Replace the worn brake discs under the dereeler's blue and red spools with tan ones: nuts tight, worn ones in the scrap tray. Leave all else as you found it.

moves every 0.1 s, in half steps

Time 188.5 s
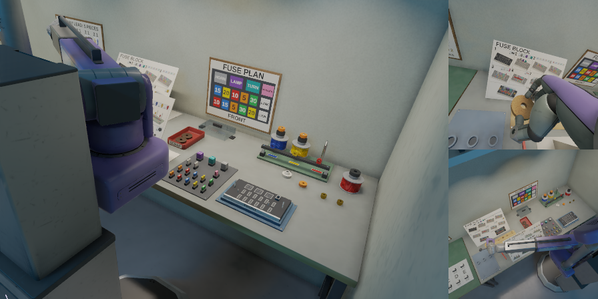C529 R352598595479594527580500560018t516520606i517575605m507533570r492529564l483531556e354553541

R634510499
R632510501500502497500
R634510500
R630510497500502500500
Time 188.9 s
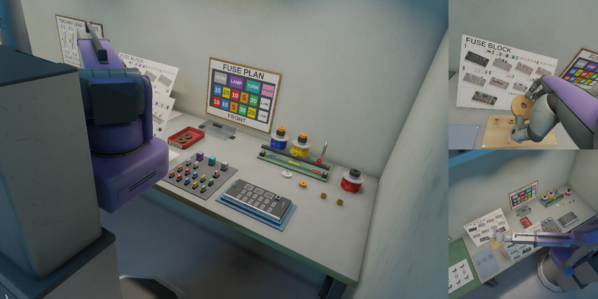C529 R380600596479594527580500560018t516520606i517575605m507533570r492529564l483531556e378555539

R631510496500504500500
R633510495
R631508492
R632508491
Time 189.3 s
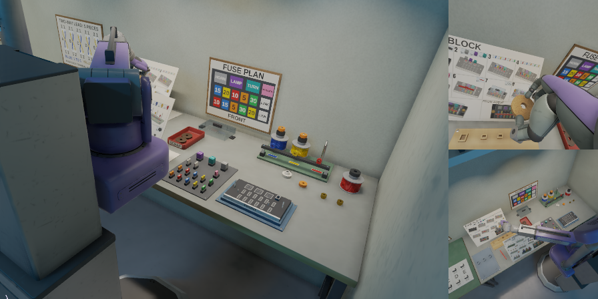C529 R408603595479594528581500559018t516520606i517575605m507533570r492529564l483531556e402557537

R621508489500502500500
R576506491
R528502495
hold
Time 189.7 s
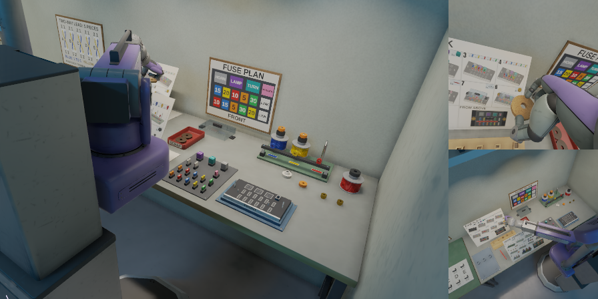C529 R422604593479594528581501558018t516520606i517575605m507533570r492529564l483531556e416558536

Rt501512496i501488495
Rt501507498i501492497r499500498
Ri501492497
R530500494t501509497i502490496
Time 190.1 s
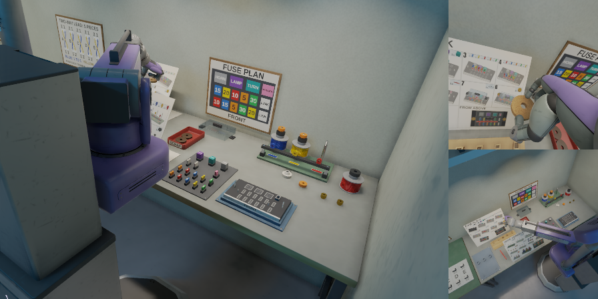C529 R422604593480594528581500558018t517520606i517575605m507533570r492529564l483531556e416558536

R582504489502502499500t501511497i502489496
R619508483t501513497i502487495
R633510478500502500500t501514496i502486494
R632510476t501516495i502484493
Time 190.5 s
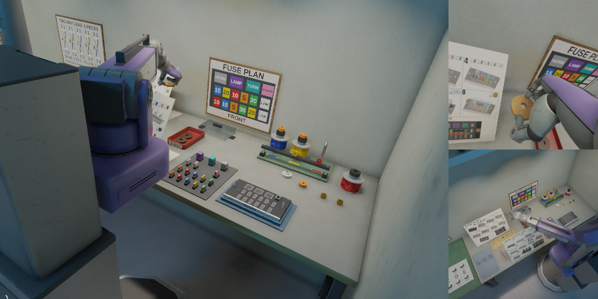C529 R447606590480594528582500557018t517520606i517575605m507533570r492529564l483531556e433560532

R629510476
R629510471
R628510470502504499500
R626510468
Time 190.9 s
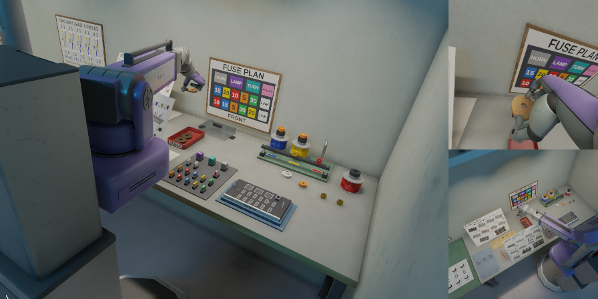C529 R474609584480594529583500556018t517520606i517575605m507533570r492529564l483531556e455562527

R627510465
R627510462499502498500
R625510459
R624508458
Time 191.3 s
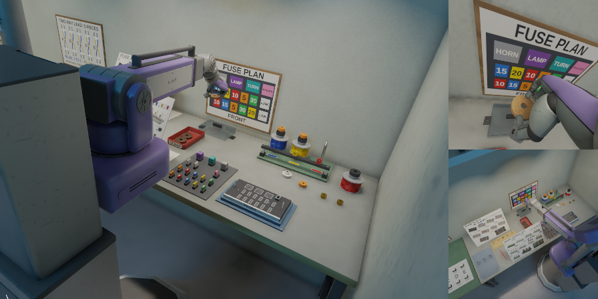C529 R497611578481594528583500556018t517520606i517575605m507533570r492529564l483531556e477564522

R626508456500502500500
R624510455500504500500
R622510451
R620510448
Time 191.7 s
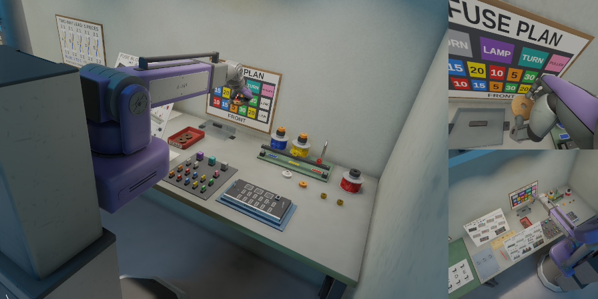C529 R527614567480594529584501555018t517520606i517575605m507533570r492529564l483531556e499566515

R620510448500502497500
R620510445
R619510444
R619510439499502498500t500516495i503483492
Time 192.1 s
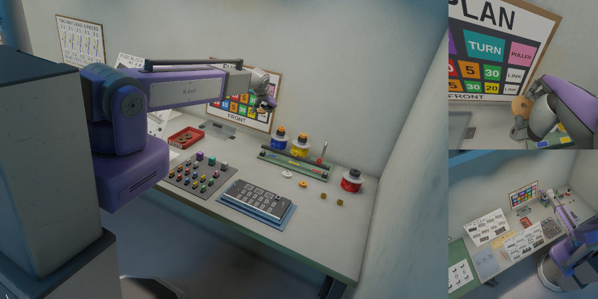C529 R553616556481594529584500554018t517520606i517575605m507533570r492529564l483531556e520568506

R616510439500504500500
R616510439
R616510436
R614510436499502498500
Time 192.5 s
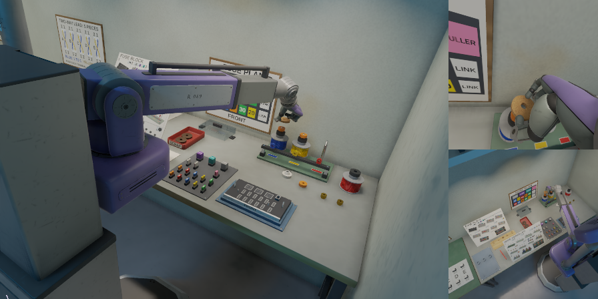C529 R578619542481594529585500553018t516520607i517575605m507533570r492529564l483531556e543571497

R614510436
R615510437
R615510437500502500500
R609510439
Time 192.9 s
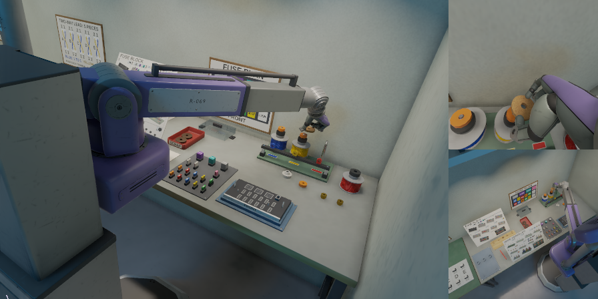C529 R603621529481594529585501552018t516520607i517575605m507533570r492529564l483531556e565573487

R596508445499502498500
R575504457
R554502469500502497500
R532500480
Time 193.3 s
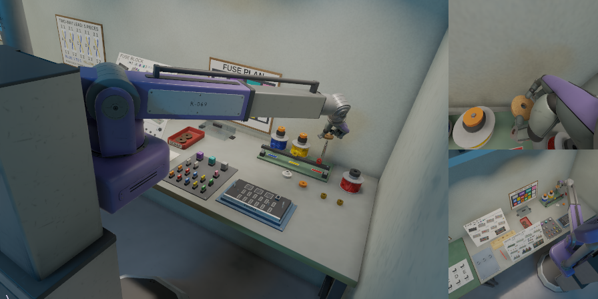C529 R618623521482594530586500552018t516520607i517575605m507533570r492529564l483531556e581574480

R511500492
hold
hold
hold
hold
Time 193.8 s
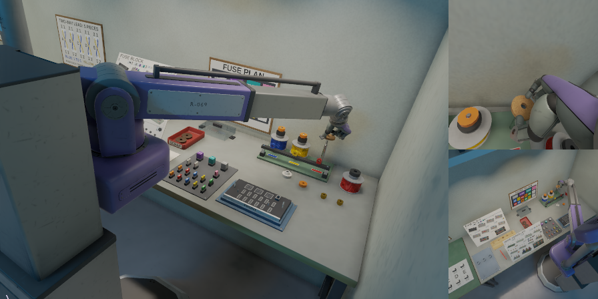C529 R618623521483594530586500551018t516520607i517575605m507533570r492529564l483531556e582575479

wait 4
R496498498
hold
hold
hold
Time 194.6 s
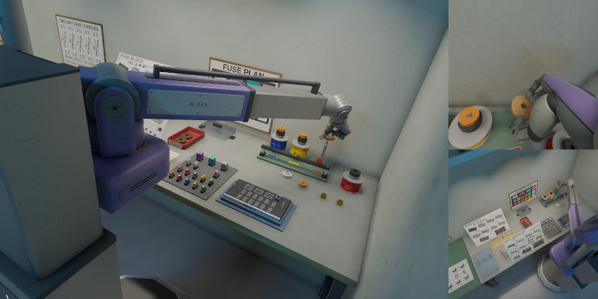C529 R618623520483594530586500551018t516520607i517575605m507533570r492529564l483531556e582575479

R497506500
R496514498
R498518497
R499516498
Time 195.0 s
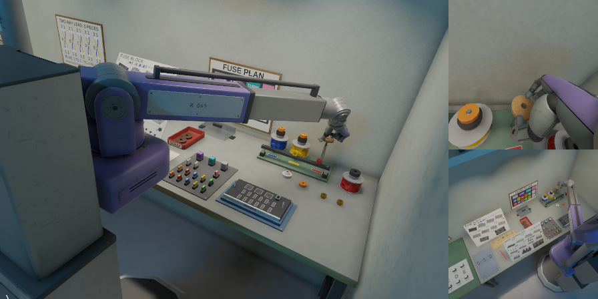C529 R618626520483594530586500551018t516520607i517575605m507533570r492529564l483531556e581577479

R499516498
R499518498
R499522498
R499524498
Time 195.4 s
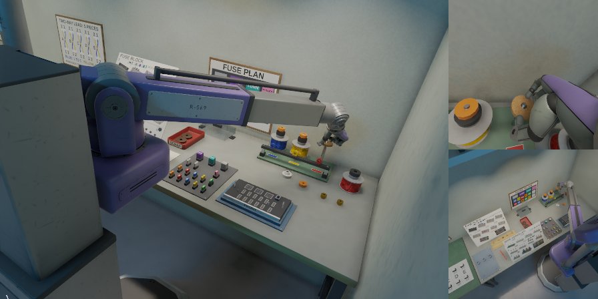C529 R618631520483594529586500552018t516520607i517575605m507533570r492529564l483531556e582581479

R497524500
R497528500
R499542498
R499554498
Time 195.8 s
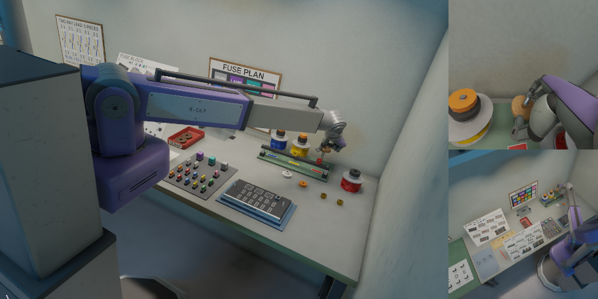C529 R618639520483594530586500551018t516520607i517574605m507533570r492529564l483531556e582587479

R499562498
R497562500
R497556500
R497550500
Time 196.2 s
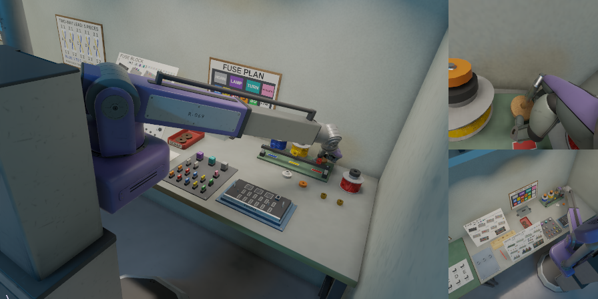C529 R618652520482594530586500551018t516520607i517574605m507533570r492529564l483531556e582599479

R497538500
R497524500
R497510500
hold
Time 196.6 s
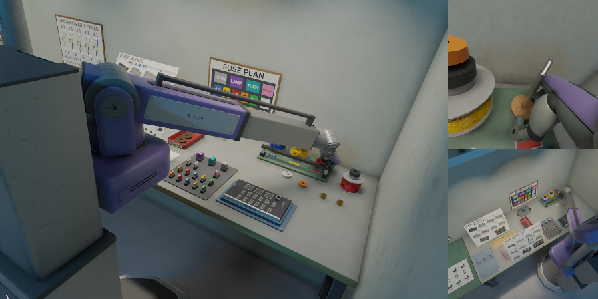C529 R618657520483594530586499551018t516520607i517574605m507533570r492529564l483531556e582604479

hold
R497500500t500508498i501491497r500500499
R497498500t500499500i500499500r500500499l500500499
R497496500i500501500r499500500l499500500
R497492500r499500500l500500501
R499474498t500499501i500502500r500501500l501500501
R499454498t500498501r501500500l501500500
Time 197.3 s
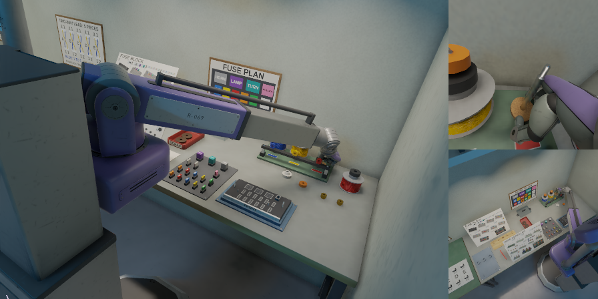C529 R618653520483594530586500551020t516519607i517576605m507533570r492529565l483531556e582602479

R499430498t500498501i500503500m500501506r500500503l501499504
R500412500t500498500m500502509r500501507l500500508
R500400500m500502509r499501506l500500506
R497398500m500502508l500501509
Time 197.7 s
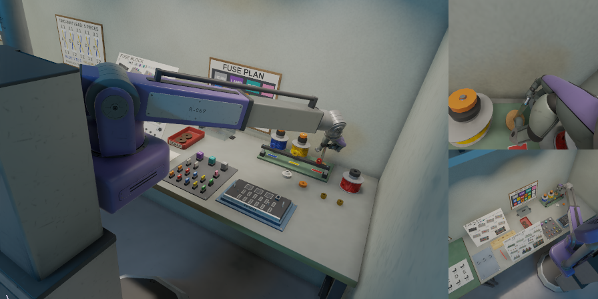C529 R618635520483594529586500551024t516517607i517578605m507535579r492530571l483531563e582587479

R493394497500502500500t500500499m500502507r500501503l500501505
R484402491500508500500m500501506r500501503l500501505
R452448473500528500500m500501504r500501503l500502504
R415502455501546502500r500501503l500501502
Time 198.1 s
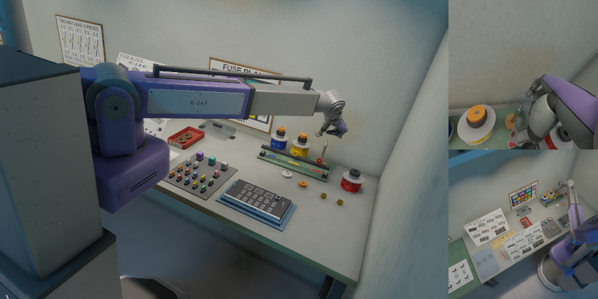C529 R611620517487594532592500539025t516517607i517578605m507536586r492531576l482532568e574572477

R395544447501556502500l500501502
R395566447500556500500l500500502
R397576447499556498500r500500501
R400576448498554501500
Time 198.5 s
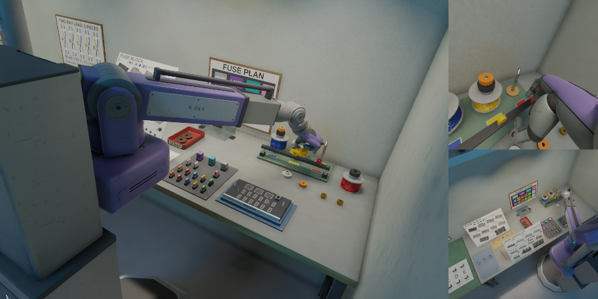C529 R590634505501594535600500499025t516517606i517578605m507536586r492532578l482532570e544581473

R413576456498546501500l500500501
R433574466498536501500
R459566480498522501500
R483550493498510501500
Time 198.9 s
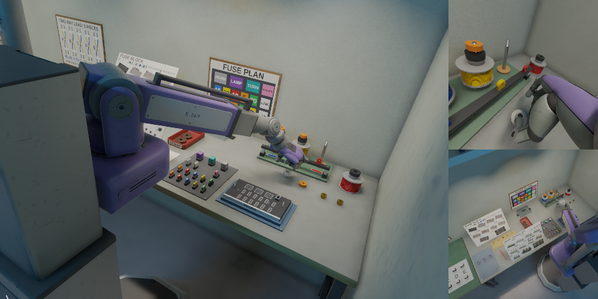C529 R579648499508594534597500477025t516517606i517578605m507536586r492532578l482532570e527593473

R495528496
R499508498
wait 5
R500500500
hold
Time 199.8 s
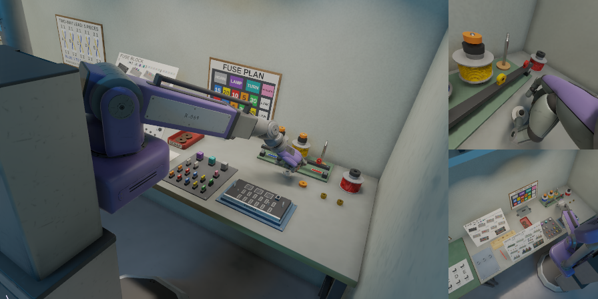C529 R578650499508594533597500476025t516517606i517578605m507536586r492532578l482532570e526596474

hold
hold
R500514497
R499528496
R498536497
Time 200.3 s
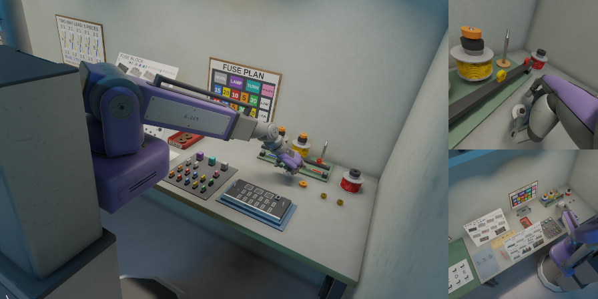C529 R578653499508594533597501476025t516517606i517578605m507536586r492532578l482532570e527599473

R499536498
R499530498
R500520500
R500510500
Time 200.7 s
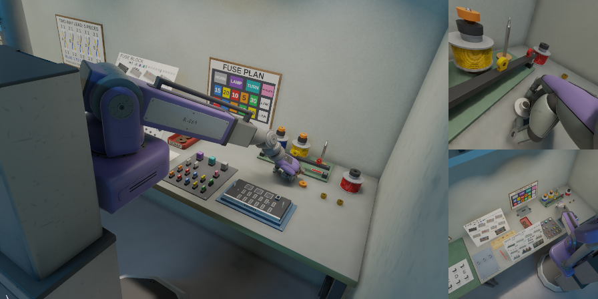C529 R578660499508594533597500476025t516517606i517578605m507536586r492532578l482532570e527604473

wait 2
Rt500502499i499499500
Rt501504498i500496501
Rt501504498
Rt501504498i501495500
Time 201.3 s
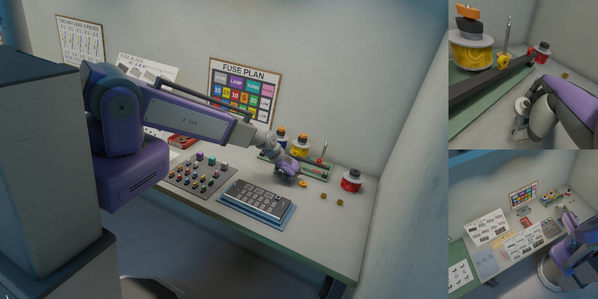C529 R578660499508594533597500476020t517521605i517576605m507536586r492532578l482532570e527604474

Rt501505499i501495500
Rt500505500i500495500
Rt500501500i500499500
Rt499502499i500497498r500499499l501500499
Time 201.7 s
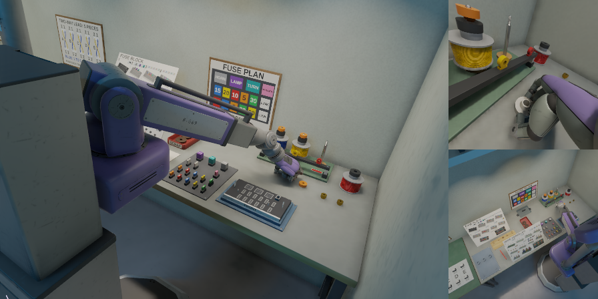C529 R578660499508594533597500476016t517524605i517573606m507536586r492532578l482532570e527604474

Rt500505498i501495497m500498496r500499496l501500497
Rt500507498i501493497l502499496
R499496498m500498496r500499496l502499496
R499480498t501507498m500498496r500499496l502500496
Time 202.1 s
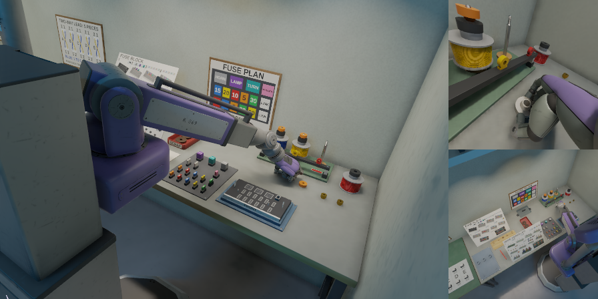C529 R578660499508594533597500476014t517524604i517572604m507534582r492531575l483531566e527604474

R500458500m500498496r500499496l501499496
R507432503500496500500m500499496r500499496l501499496
R517410507499490498500m500499496r500499496l501499496
R538400520500480500500m500499496r500499496
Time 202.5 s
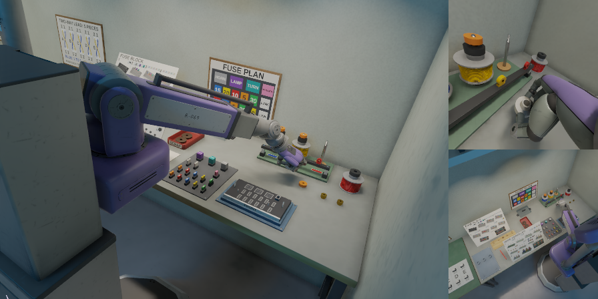C529 R580647500507594533598500479013t517524604i517572605m507533578r492529571l484530561e528593473

R559398532500468500500m500499496r500499496l500500498
R580412542502456499500m500499496r500499496l500500498
R595426549502448499500
R607436555502444499500m500500497r500500496l500501499
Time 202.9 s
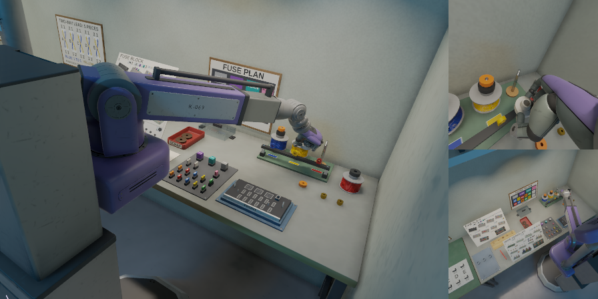C529 R595628508497594533600500509012t517524604i517572605m507531573r492528567l483530558e547578474

R607444555502442499500
R599458551503446500500
R581476543503454500500m500501498r500501498
R554504528502470499500
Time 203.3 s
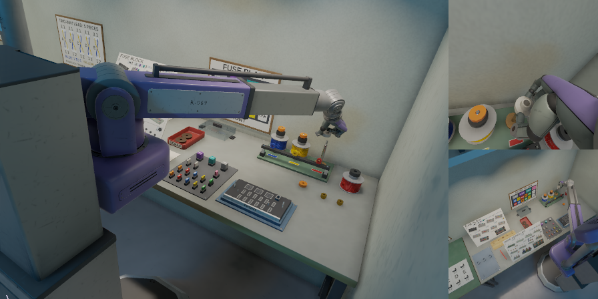C529 R615619519484594530589501546012t517524604i517572605m507532571r492528565l483531557e577571478

R524524513502488499500
R504524502
hold
R499500498502500499500
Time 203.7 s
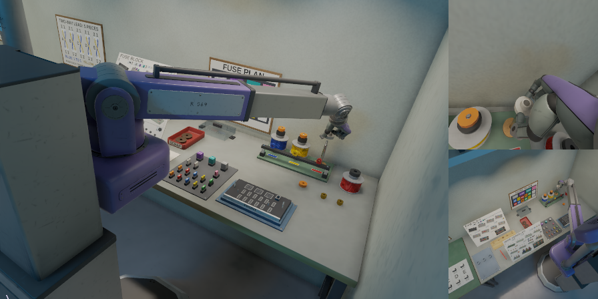C529 R618623521482594529586500551013t517524604i517572605m507532570r493529564l483531557e582575479

hold
hold
hold
hold
R497506500
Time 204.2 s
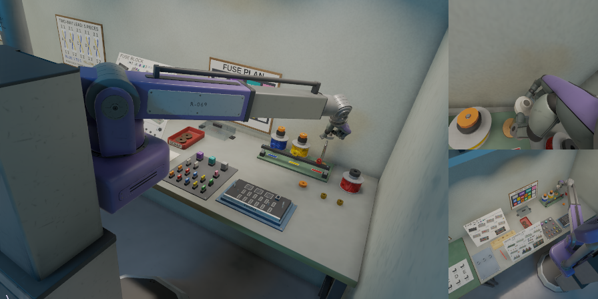C529 R618623521483594530586500551013t517524604i517572605m507532570r493529564l483531557e582575479

R497516500
R499518498
R499516498
R499516498
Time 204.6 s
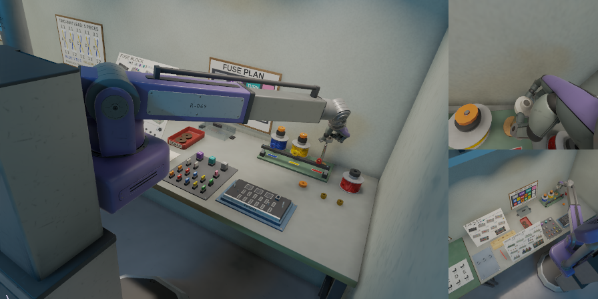C529 R618627521483594530586500551013t517524604i517572605m507532570r493529564l483531557e582578479

R497518500
R497520500
R499522498
R499524498
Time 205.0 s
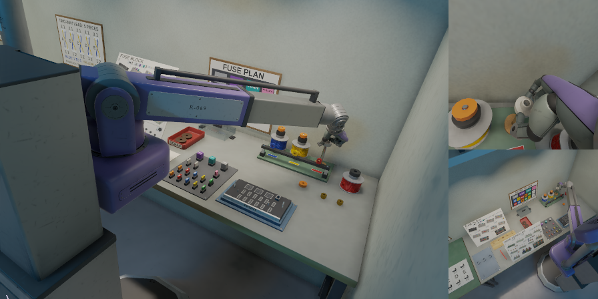C529 R618632521483594530586500551013t518524604i517572604m507532570r493529564l483531557e582582479

R499526498
R499538498
R500548500
R500556500
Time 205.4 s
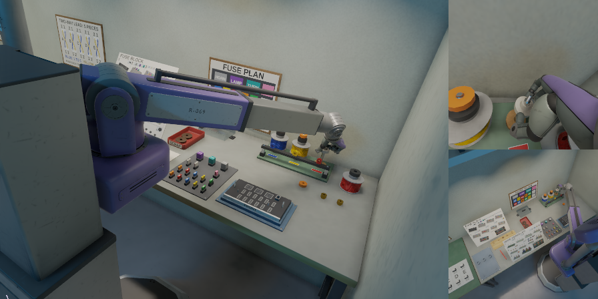C529 R618641521483594530586500551013t518524604i517572604m507532570r493529564l483531557e582589479

R499562498
R499556498
R499548498
R499534498t499507497i501494499r499500498l501500500
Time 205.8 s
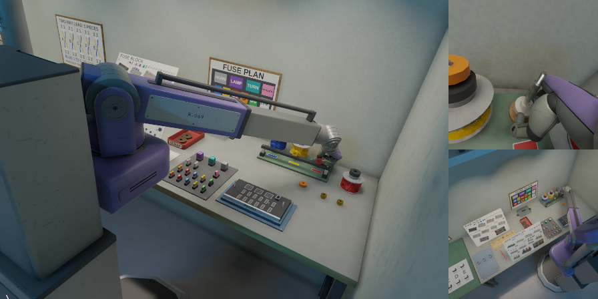C529 R618653521483594530586500551013t518524604i517572604m507532570r492529564l483531557e582600479

R499524498
R499510498
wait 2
Rt500505498i501495498r500500499
Rt500502500i500498500l500500501
Rt500499500i500501500r499500500l500500501
Rr499500500l501500500
Ri500501500r500500499l501500500
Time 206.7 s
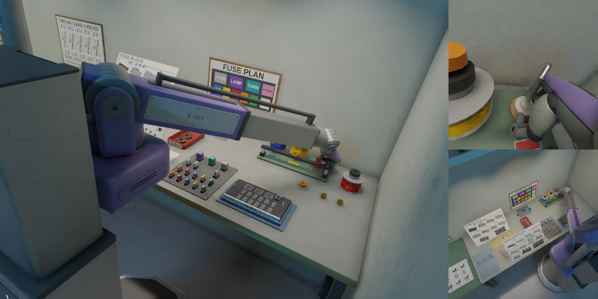C529 R618656521483594530586500551015t518523604i517574605m507532570r492529564l483531556e582603479

Rt500499501i500501500r500500499
Rt499497502i499503500
Rt498493503i499507500m500500505r500500503l500500504
Ri499505500m500501511r500499505l500500509
Rt499496501m500502511r499501509l500500506
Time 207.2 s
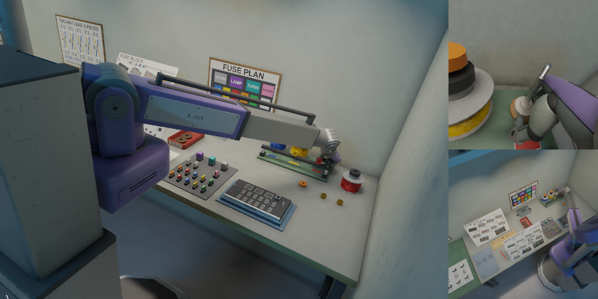C529 R618655521483594530586500551023t516518607i516579605m507533577r492528569l482530561e582603479

R497496500m500503510r499501506l500500506
R498480501m499503507r500501504l500502507
R500458500m499502505r500501503
R499432498r500501503l500502505
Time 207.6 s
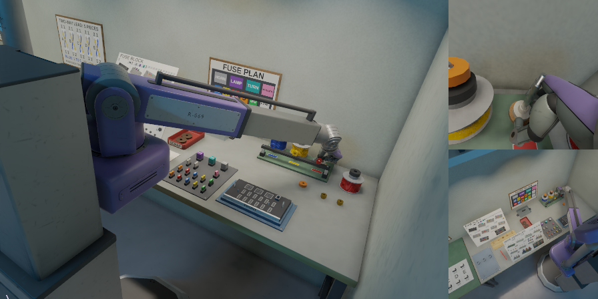C529 R618650521483594530586500551026t516516607i516579605m506536585r492530576l482532568e582599479

R499412498
R497402500m500500501r500501502
R499400498t500501500
R501396494498500501500
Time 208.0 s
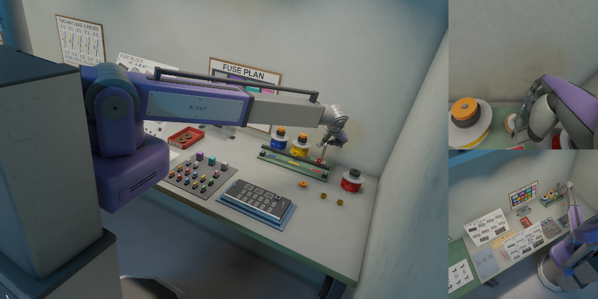C529 R618629520483594529586500551026t516517607i516579605m506536587r492531578l482532570e582583479

R509400484496500498500
R530442452488498494500
R550490419479498488500l500500501
R561526402475500486500
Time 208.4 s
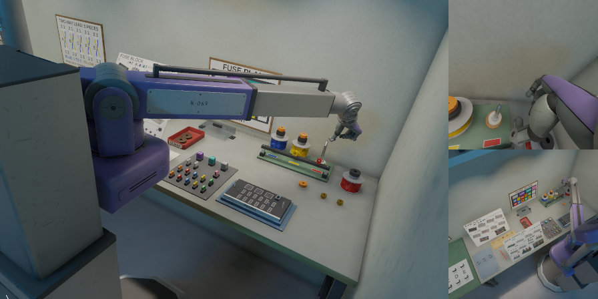C529 R626621508489598519586500551025t516517607i516579605m506536587r492531578l482532570e585570474

R559542403475500486500
R553546412478500486500
R546542422479500488500
R533530443483500490500
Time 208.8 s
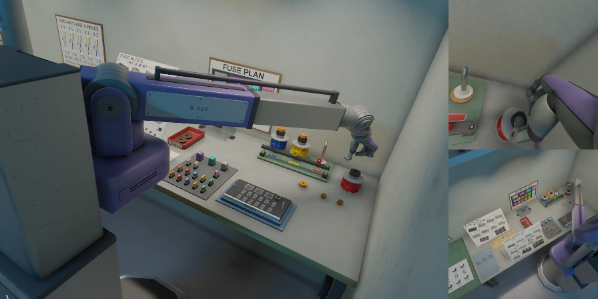C529 R637629491496600505586500551025t516517607i516579605m506536587r492531578l482532571e592577464

R521520461488500494500
R509510482495500496500
R503502493
R499498498499500498500
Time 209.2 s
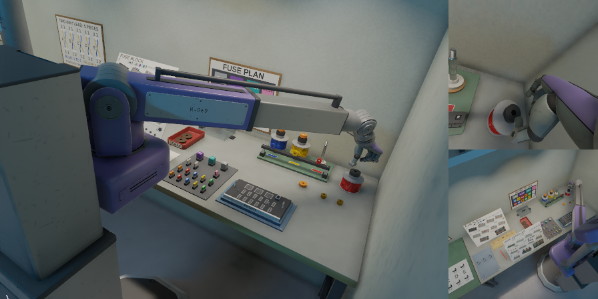C529 R640632486500600500586500552025t516517607i516579605m506536587r492531578l482532571e594579462

hold
hold
Rt500498502i500503504m500502504
Rt501491509i502511511m499514520
Rt501482514i502519513m499533533
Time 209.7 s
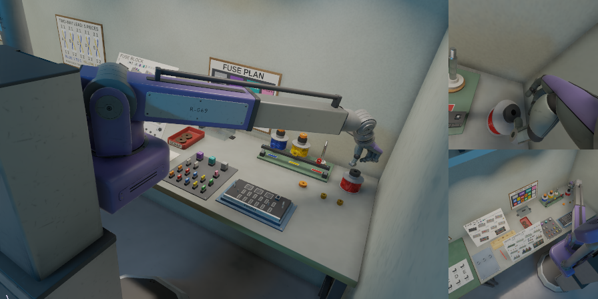C529 R640632486500600500586500551031t516515610i516583610m506539593r492531578l482532571e594579462

Rt499478512i504520509m500553531
Rt499482506i505510504m501554517
Rt501489502i504503501m501538504
Ri504502499m501519499
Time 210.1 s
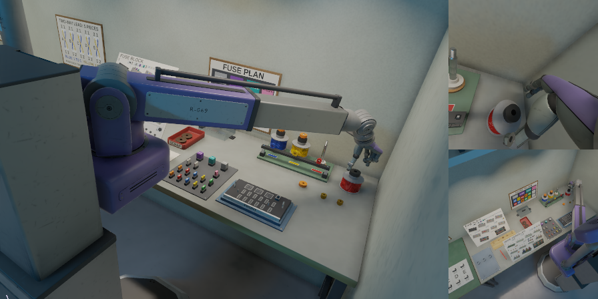C529 R640632486500600500586500552092t516492622i522601620m506598624r492531578l482532571e594579462

Rt500498500i502502499
R497500500t498502500i501500500m500499500
R496514498i501500500m500498500
R496530498t499507501i500497501m500495500r500500497l501500498
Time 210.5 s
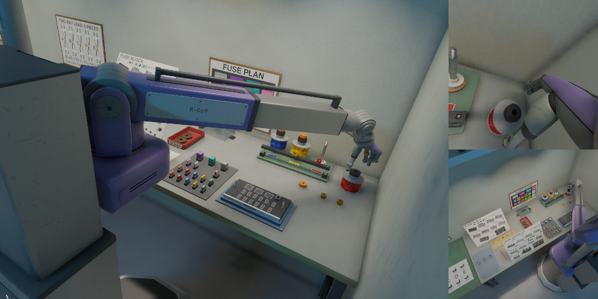C529 R640633486500600500586500552093t516492622i524602619m506603623r492531578l482532571e594580462

R498544497t499502500i500499501m500499500r500500499l501500500
R499552498t499503500m500498500
R497554500t500507501i500498501m500496501r500499498l501500499
R497546500t500499499i500499500m500501500r499500500l500500501
